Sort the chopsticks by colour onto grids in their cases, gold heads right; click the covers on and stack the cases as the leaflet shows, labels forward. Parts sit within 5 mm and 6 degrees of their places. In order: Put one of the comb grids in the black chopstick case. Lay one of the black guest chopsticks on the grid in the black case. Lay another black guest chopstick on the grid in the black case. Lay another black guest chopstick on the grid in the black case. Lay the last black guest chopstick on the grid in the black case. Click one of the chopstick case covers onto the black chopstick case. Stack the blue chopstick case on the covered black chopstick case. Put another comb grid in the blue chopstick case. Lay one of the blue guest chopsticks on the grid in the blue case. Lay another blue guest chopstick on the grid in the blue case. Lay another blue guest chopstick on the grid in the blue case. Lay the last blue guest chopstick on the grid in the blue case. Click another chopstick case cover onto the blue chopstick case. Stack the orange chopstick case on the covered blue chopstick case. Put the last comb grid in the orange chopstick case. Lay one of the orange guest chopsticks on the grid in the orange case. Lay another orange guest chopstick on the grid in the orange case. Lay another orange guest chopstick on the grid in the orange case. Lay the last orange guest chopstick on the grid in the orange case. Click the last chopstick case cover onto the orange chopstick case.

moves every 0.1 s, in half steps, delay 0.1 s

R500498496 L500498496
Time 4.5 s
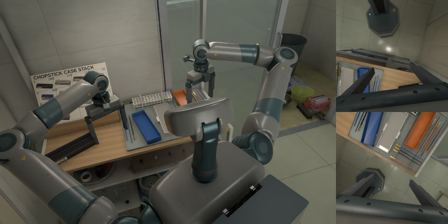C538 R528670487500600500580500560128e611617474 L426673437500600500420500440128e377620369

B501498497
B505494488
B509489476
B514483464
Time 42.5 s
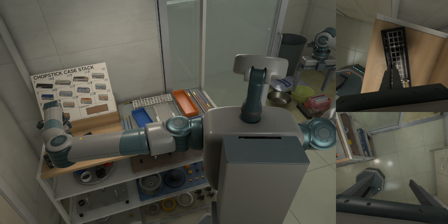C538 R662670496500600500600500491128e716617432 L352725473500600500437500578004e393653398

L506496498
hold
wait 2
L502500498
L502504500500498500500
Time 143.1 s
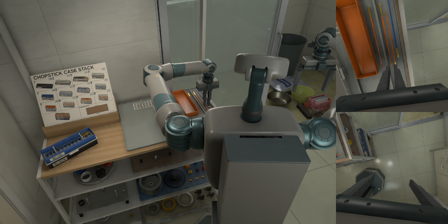C538 R663670497500600500600500491128e716617432 L550727552499600499597501525013e475647515

L519520508504496498500
hold
hold
L498500500
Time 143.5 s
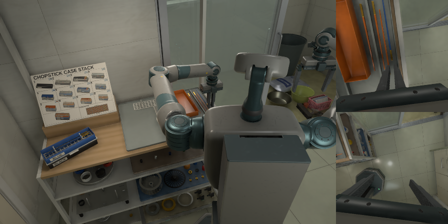C538 R663670496500600500600500491128e716616432 L553730553500600500596500527013e477649515

L498500500500500500500
hold
hold
L496500498
L496504498
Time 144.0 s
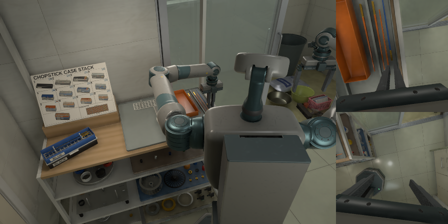C538 R663670496500600500600500491128e716617432 L553730553500600500596500527013e477649515

L496514500
L496522500
L498522498
L498516498
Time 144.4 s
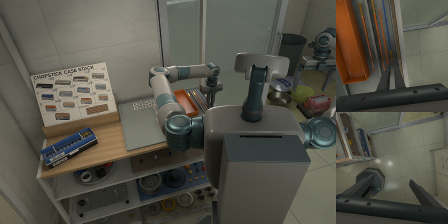C538 R663670496500600500600500491128e716617432 L552733553500600500596500527013e477651515

L496508498
L492500497
L488500495
L486500495
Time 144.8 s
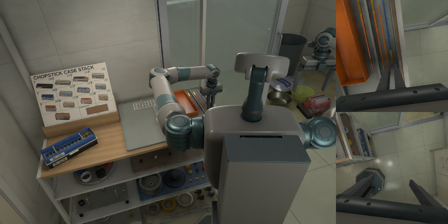C538 R663670496500600500600500491128e716617432 L552734553500600500596500527013e477651515

hold
L492500497
hold
hold
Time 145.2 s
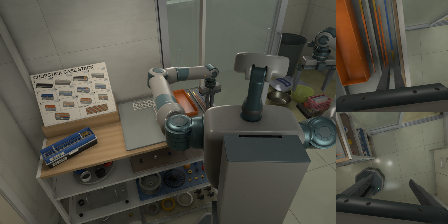C538 R663670496500600500600500491128e716617432 L551734553500600500596500527013e476651515

hold
L496490504
L493478513
L491462539
L487454565
